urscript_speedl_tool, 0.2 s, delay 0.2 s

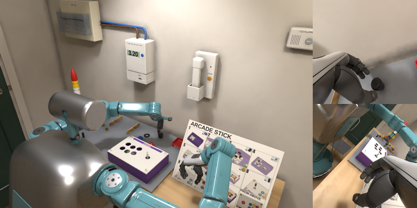R 134 698 677, 0 100 0, -77 0 64, 38, tips 16 20 124, 24 73 125, 7 73 125. L 12 770 1140, 0 100 0, -13 0 -99, 41, tips 15 -18 124, 24 -74 125, 6 -74 125. Base. Camera 842, 0 46 89, 100 1 0

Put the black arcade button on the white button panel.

speedl(in_tool([0.000, 0.000, 0.000, 0.00, 0.00, 0.00]), a=5) # right
rq_move(156) # right
set_thumb([0.000, 0.000, 0.000]) # right
set_index([0.000, 0.000, 0.000]) # right
set_middle([0.000, 0.000, 0.000]) # right
speedl(in_tool([0.000, 0.000, 0.000, 0.00, 0.00, 0.00]), a=5) # left
rq_move(159) # left
set_thumb([-0.001, 0.011, 0.006]) # left
set_index([0.000, -0.007, 0.005]) # left
set_middle([0.000, -0.009, 0.005]) # left
set_base([0.000, 0.000, 0.00])
